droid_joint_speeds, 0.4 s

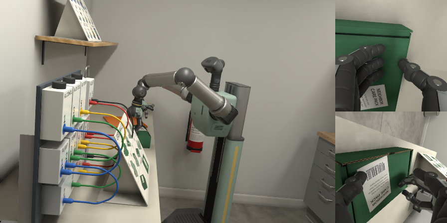R joints 111 60 -107 118 -38 36 69, 461 -84 973, -9 77 -63, -11 62 78, 74, tips 0 -49 145, 23 102 129, 0 43 147, -23 101 130. L joints 124 12 -117 93 -67 24 -12, 568 41 942, 14 0 -99, 99 -3 14, 21, tips 0 20 145, 23 -18 147, 0 -19 147, -23 -19 147. Torso joints 607. Base. Camera 912 1725 1451, -31 -93 -21, -95 29 13

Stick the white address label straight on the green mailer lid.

[0.00, 0.00, 0.00, 0.00, 0.00, 0.00, 0.01, 0.55, 0.000, 0.006, -0.002, 0.000, 0.000, 0.000, 0.000, 0.000, 0.000, 0.000, 0.000, 0.000, 0.00, 0.00, 0.00, 0.00, 0.00, 0.00, 0.00, 0.77, 0.000, 0.000, 0.000, 0.000, 0.000, 0.000, 0.000, 0.000, 0.000, 0.000, 0.000, 0.000, 0.000, 0.000, 0.000, 0.000]
